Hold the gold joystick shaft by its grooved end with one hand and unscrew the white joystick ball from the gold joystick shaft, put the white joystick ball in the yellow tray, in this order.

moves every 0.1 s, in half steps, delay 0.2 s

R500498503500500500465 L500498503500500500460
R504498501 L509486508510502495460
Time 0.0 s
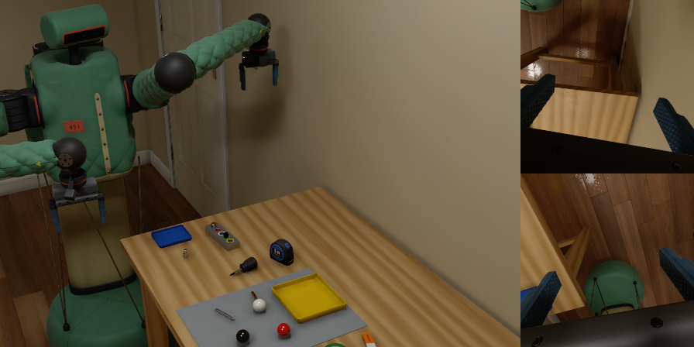C527 R372731634500600500407500463110e247690645 L494694810500600500593500536110e433643703

R511500503 L522468515524504489460
R518502501499500499500 L534444519539508482460
R523504499497502500500 L544422520553512479472
R525502499497502500500 L550406517564514476500e459608453
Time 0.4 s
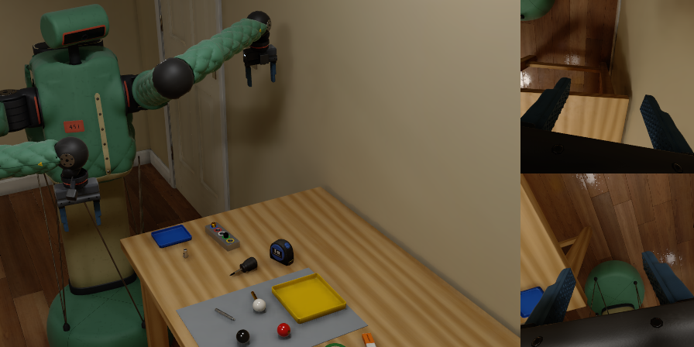C527 R373732634500600500407500463075e248690645 L497690812505599511594491534068e432647701

R528502499 L550398509567514476500
R533504501499500499500 L548390496569514477500
R537506502496502499500 L543392486570514481500
R541506500 L542394473572514488500e481630476
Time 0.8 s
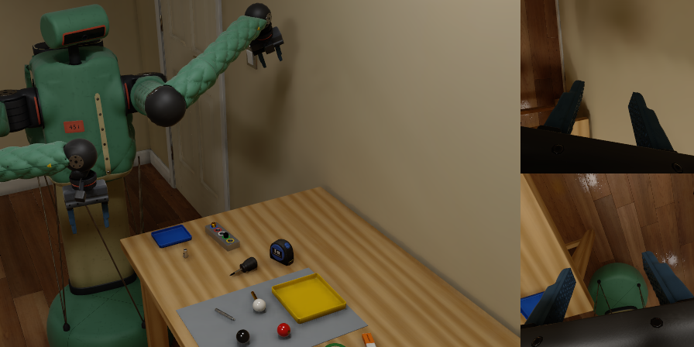C527 R379733634500600499407500464075e253690643 L507670814524582553592464514050e426665693

R544506500 L541394462575514491500e485634483
R542506499499500499500 L538400451572512494500
R542506499496500499500e547504495 L535400440575510497500
R542504499496502499500 L535400428575506499500
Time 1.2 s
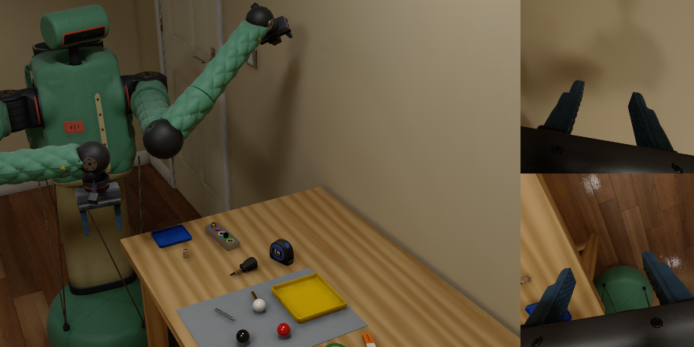C527 R388735633501600497406500465075e261691642 L516648807536544582589457484050e423688689

R542506502 L532408423574502501500
R542506502 L529412417569498502500
R544506500497500500500 L526416412568494504500
R542506499496502499500 L523418406565488504500
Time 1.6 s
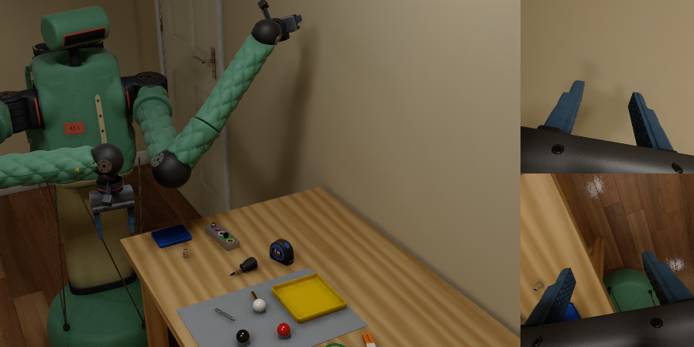C527 R397737633501600495406499466075e269691641 L523628791539497592588473461050e427713690

R541506500 L520420403561484503500
R540506499 L519426405557482501500
R541506498497500497500e548506499 L517428403552480500500
R541506498 L514430401547476497500
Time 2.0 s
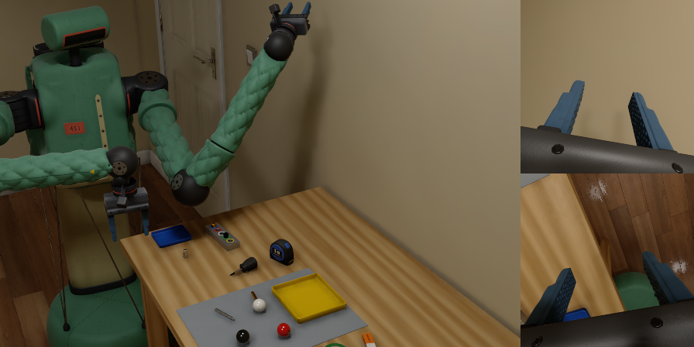C527 R406739632501600494406499467075e278692641 L528611770532458585592493462050e440732697

R540506499496502499500 L512432401542472496500
R538512500 L510438394541470495500
R541506498 L508440389541466492500
R540504499499500499500 L506448390539464488500e592508563
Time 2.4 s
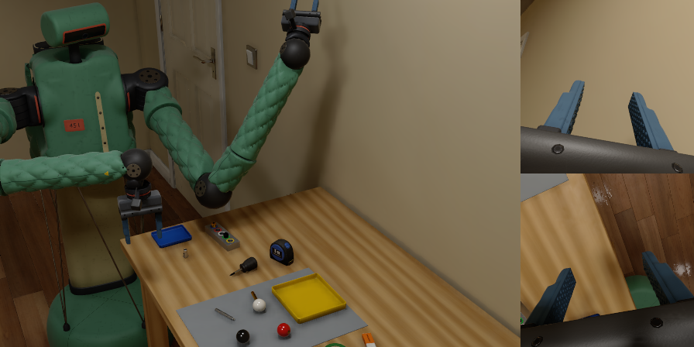C527 R415741631502600492405499468075e287692641 L532598748518432571598503479050e456741709

R540506499497502497500e548510504 L501454385541460483500
R540506499e550504506 L497466378541458481500
R538502498496500499500e551502507 L493482380539456476500
R540508499497500500500 L491504376540454472500
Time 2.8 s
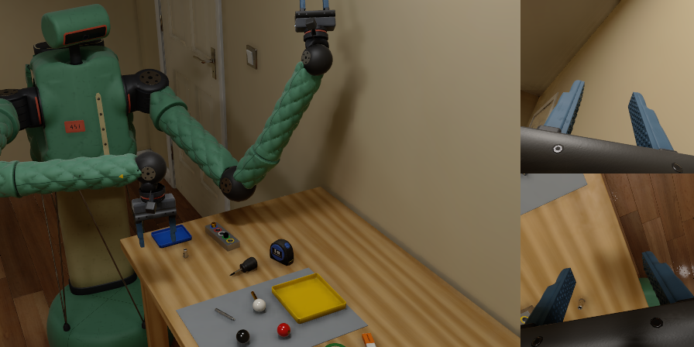C527 R425743631503600491405499468075e295693641 L534588723494414551600497505050e475742721

R541504498499502499500 L493514377539454471500
R540504499499502499500 L491528379536454468500
R537506499496500499500 L490538386532456464500
R540506499496500499500 L491546387529458461500
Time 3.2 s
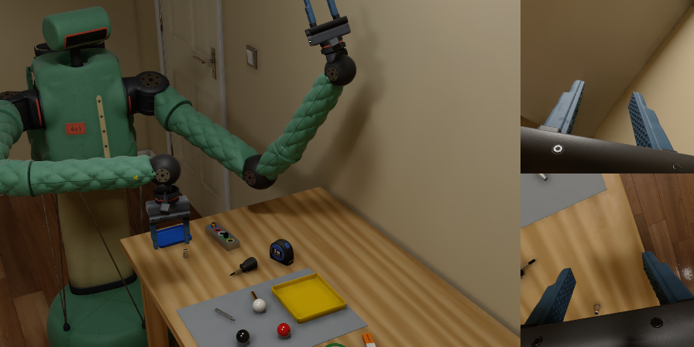C527 R434745630503599489405499469075e304693643 L534591697466408520591473532050e492739737

R540506499 L494552390522460460500
R540506499499502499500 L496558391517462456500
R540506496497502497500 L494564393514462450500
R541506498e557508515 L495570398511464447500
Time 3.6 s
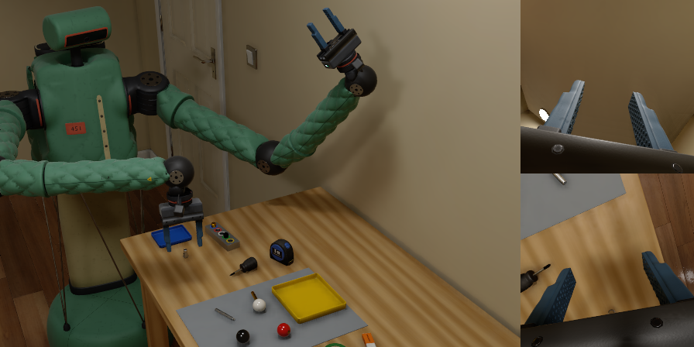C527 R443747630503599487405499469075e313694645 L533602672441420491567445549050e503731747

R538506498 L495576407507466443500
R538506500496502499500 L495584412505468439500
R538510500 L495596418503470436500
R542504499 L497600425501474432500
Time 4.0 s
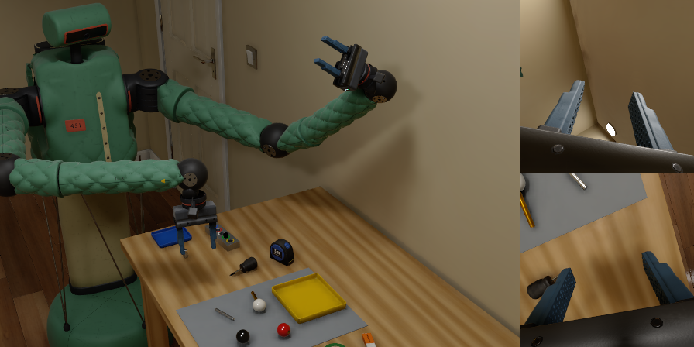C527 R452749629503599486405499470075e322694647 L533618651420448469528423557050e507716749

R541504498499500499500 L498606438500478431500
R540504499497500497500 L500612448497484428500
R540504499496502499500 L503614456492490427500
R538506498 L502616463491494425500
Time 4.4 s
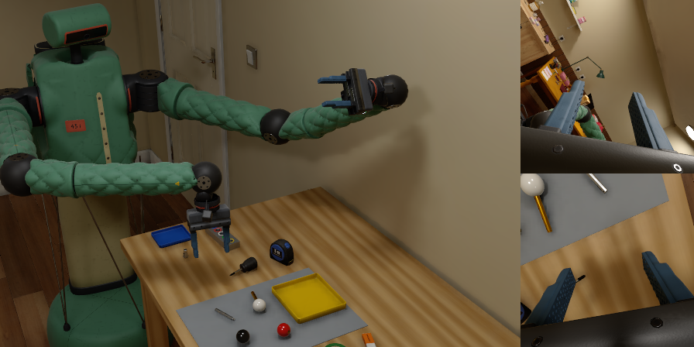C527 R461751628504599485404499471075e331696650 L534642634412489454480421558050e507703747

R540506499e563512529 L503620470488498425500
R538506498497500497500e560510530 L504618479485506428500
R541504500 L502618483485512428500
R540506499497502497500 L501618490484518430500
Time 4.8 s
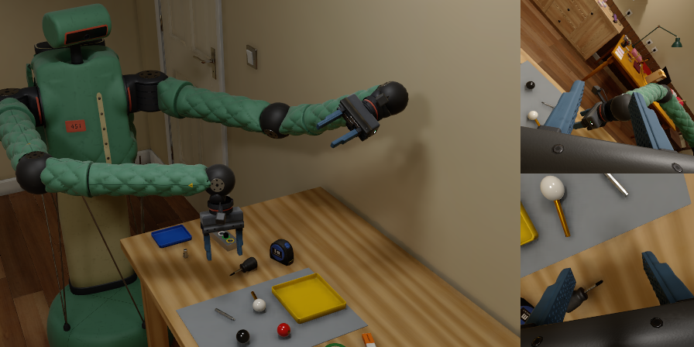C527 R470753628504598483404499472075e340697655 L535667626419531451442448563050e507698747

R538506498496502499500 L501614499480524434500
R540508499 L497618506477530437500
R540510499 L492618512476534444500
R535514500497502497500 L485616513476538453500
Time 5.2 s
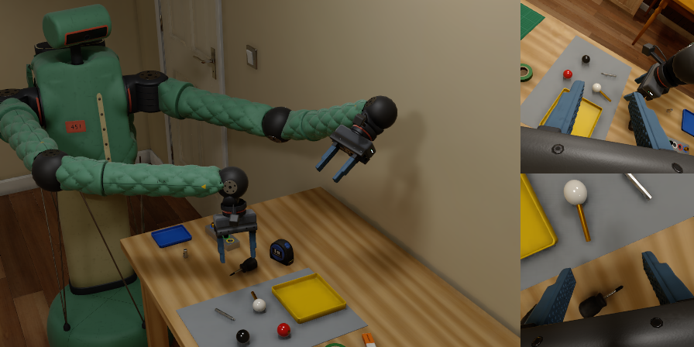C527 R479755627505598481404499473075e349697659 L536693624435562455437489577050e509702750

R531518499 L478614518476542461500
R521520498 L474606522477542469500e498568514
R516524501496500499500 L471608525473544477500
R508526500496502499500 L467604529471544484500
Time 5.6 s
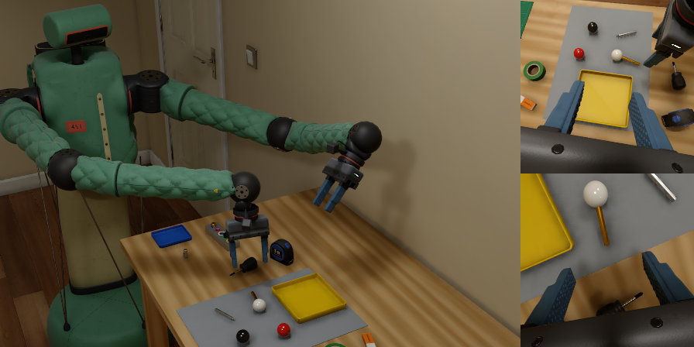C527 R487759627505598480404500474075e358700665 L533719627446574460463521590050e512715758

R504524501e532520527 L466598533470544488500
R501520501 L465584531473540491500
R499514501499500499500 L472566526477530495500
R497508503 L481536517487520499500
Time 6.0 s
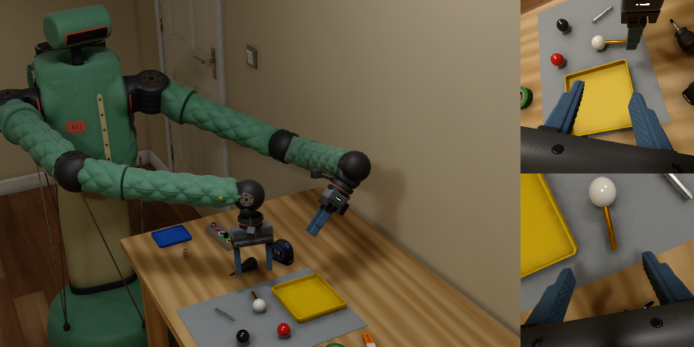C527 R489766626505597478403500474075e362703668 L527741633442573462496543590050e514731768

R496502502 L489516509494510500500
L493498502
hold
hold
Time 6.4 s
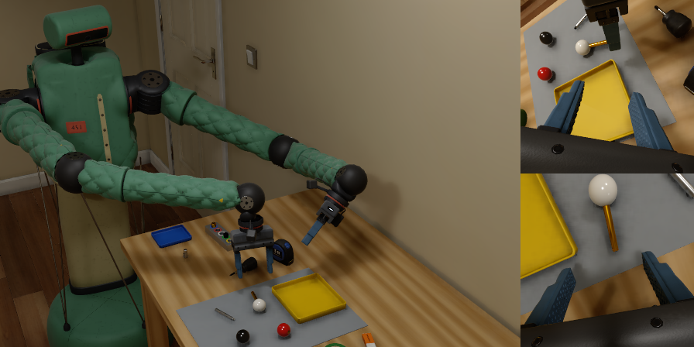C527 R490768626506597478403500474075e362704668 L524749636439570464508551586050e514738772

hold
hold
L494492503
L493492502
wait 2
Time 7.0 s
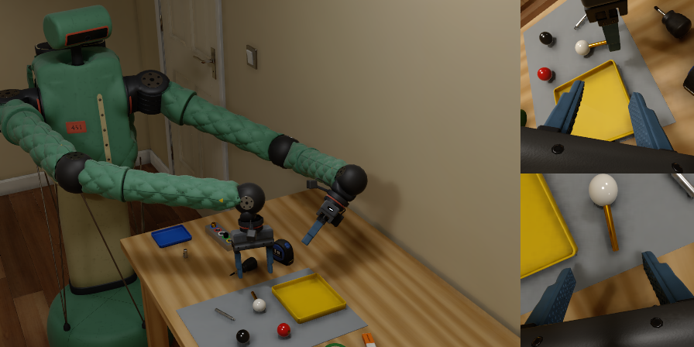C527 R490768626506597478403500474075e362704668 L524749636439570464507551586050e514738772

hold
R494510492500500500460
R492524482500500500460
R491536475500502500460
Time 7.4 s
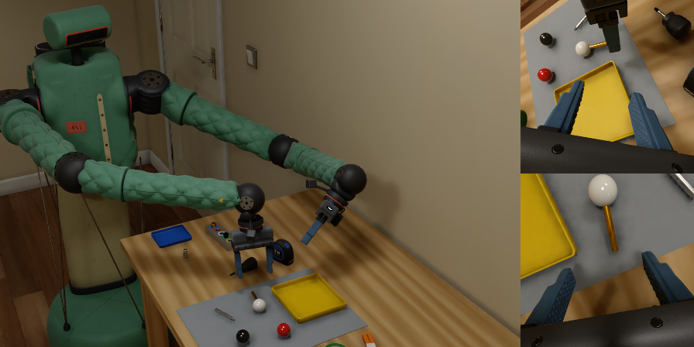C527 R490768626506597478403500474075e362704668 L523748636439570464507551586050e514738772

R492538476499500499480
R493534485
R494526494
R496520499 L497494503
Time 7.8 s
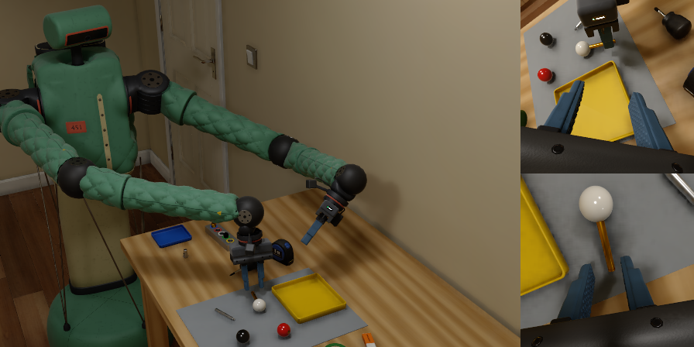C527 R489776621506597478403500475030e363708669 L524748636439570464507551586050e514738772

R496518502
R497508503
hold
hold
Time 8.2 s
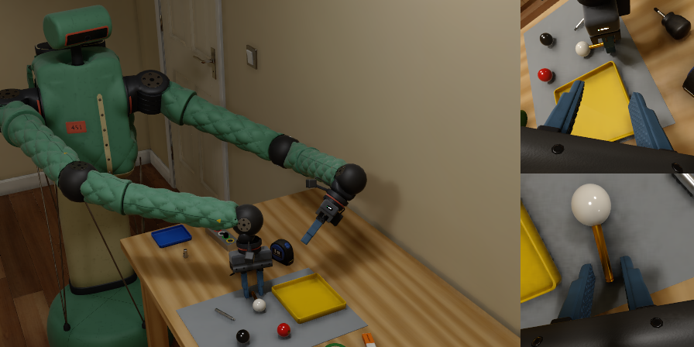C527 R488781620506597477403500474030e363712669 L524748636439570464507551586050e514738773

R497498503500500500470
R496500502
hold
hold
hold
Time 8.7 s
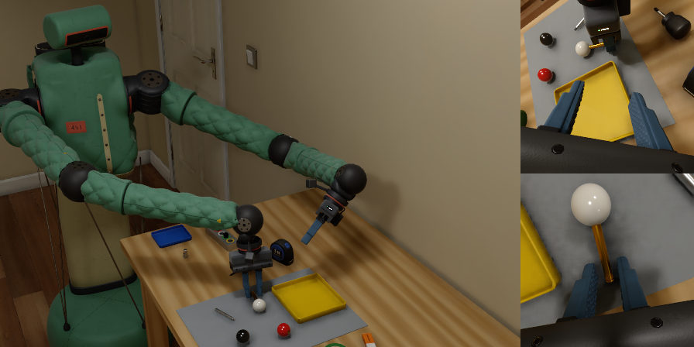C527 R488781620506597477403500475012e363712670 L524748636439570464507551586050e514738772

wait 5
R499486501
R499462501e529490522
R494436503500498500500e517474514
R489420506499492499500e507468501
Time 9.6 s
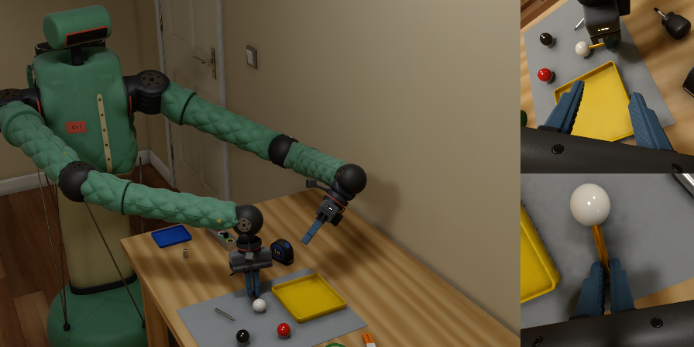C527 R488781620506597477403500475008e363712670 L524748636439570464507551586050e514738772

R482430505497482497500e490480490
R475464503498472496500e475498482
R469490504498466496500
R469498504498462496500
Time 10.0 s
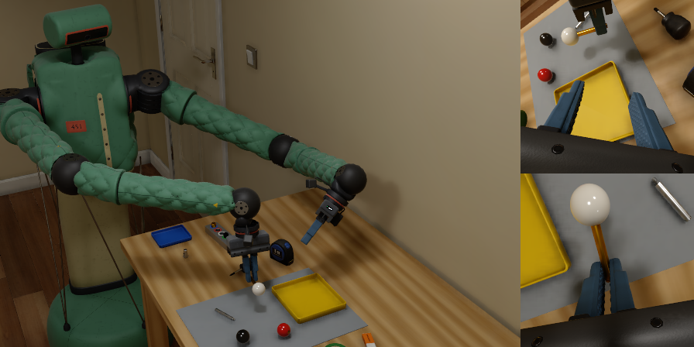C527 R487767621508597477405500468008e358704665 L523748636439570464507551586050e514737773

R472496504497462494500
R470496502497462494500
R470494502497462494500
R472494501497462494500e471518487
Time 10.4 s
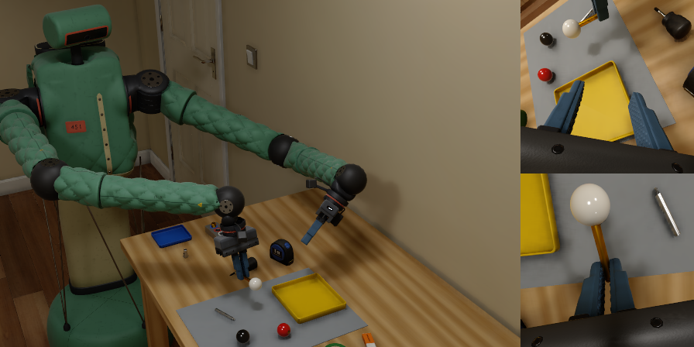C527 R481766621518596478417503444008e346704658 L524748636439570464507551586050e514737773

R473496499497462494500e473514488
R474498498497462494500
R477498498498462496500
R479494496497462497500
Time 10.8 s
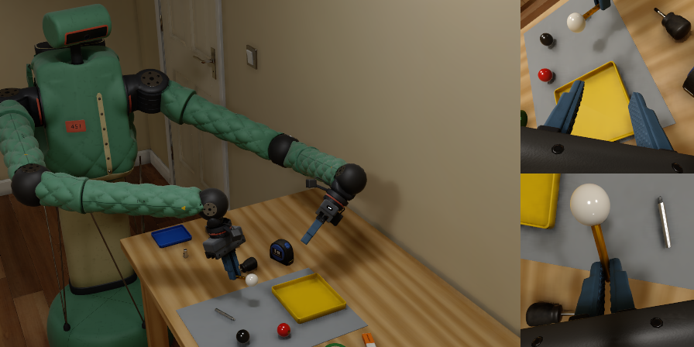C527 R475766621527595482437504423008e335705652 L523748636439570464507551586050e514737773

R479496496496462496500 L490500499
R479496496497462494500 L473508494
R479496493497462494500 L456516486
R483496495497462494500e497518500 L444524480
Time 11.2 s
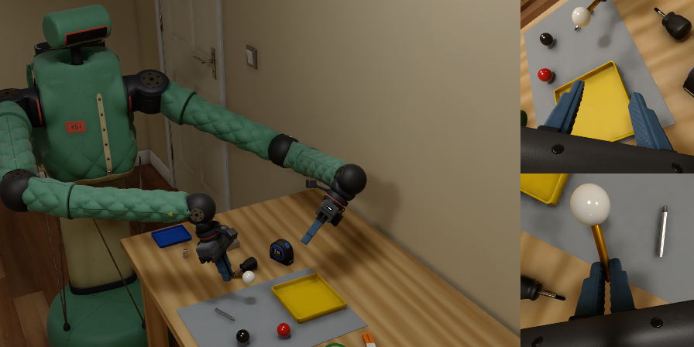C527 R471766620534594489461503408008e327708649 L523748636439570464507551586050e514738773

R484496493497462494500 L433530478
R487494493497462494500 L429532476
R489502495497462494500 L423534477
R489512495497466494500 L424534475
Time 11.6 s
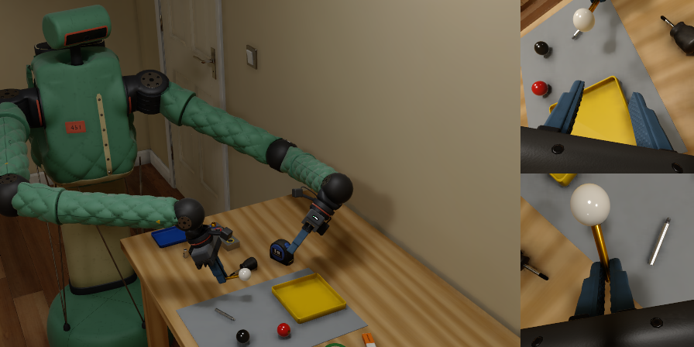C527 R468766618539592497488502401008e322711648 L512754632439570464507551586050e512742771

R490532496498474496500 L424532475
R493556499 L429532476
R499562501e524538515 L439528480
R499546501 L451520484
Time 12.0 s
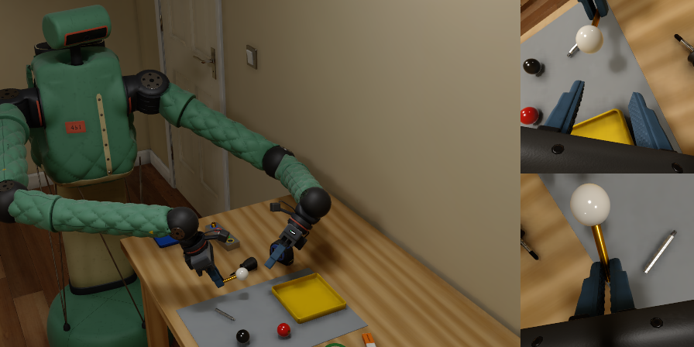C527 R466769617542591506513500401008e320716648 L496762626439570464507551586050e508748769

R499524501 L467510491
L483504498
R497498503
hold
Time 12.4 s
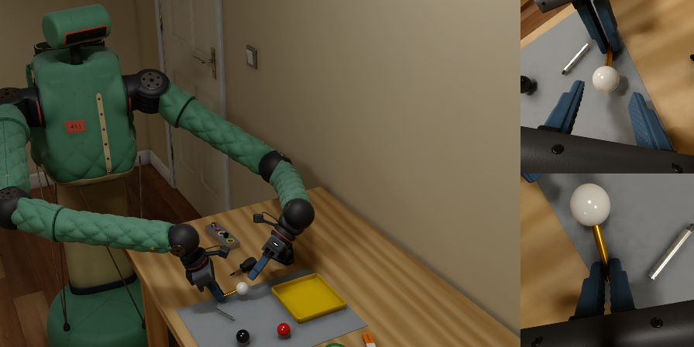C527 R466780617542591506514500401008e321721649 L486768622439570464507551586050e506751767

hold
hold
L487508493500500500496
L477522486
L471528484
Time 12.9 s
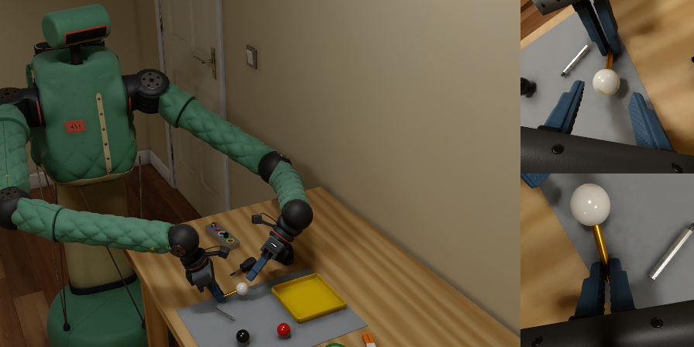C527 R466780617542591506514500401008e321722649 L486768622439570464507551586050e505751767

R496498502 L474524487
L477518489
L483512492
L490504496
